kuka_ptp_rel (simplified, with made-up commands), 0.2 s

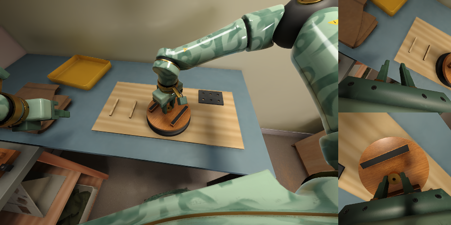R joints 112 22 -117 103 -106 77 -157, 468 -86 79, 0 0 -100, -52 86 0, 33. L joints 129 70 -122 138 88 -79 -89, 451 272 175, 49 -4 -87, -9 -100 0, 29. Torso joints 277. Camera 161 -17 500, 55 -13 -82, -23 -97 0

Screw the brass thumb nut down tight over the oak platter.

R: PTP_REL {A1 0.02, A2 -0.05, A3 0.01, A4 0.02, A5 -0.01, A6 0.03, A7 0.06}
R: GRIP(27.1)
L: PTP_REL {A1 0.01, A2 0.12, A3 -0.01, A4 0.04, A5 -0.01, A6 0.01, A7 -0.08}
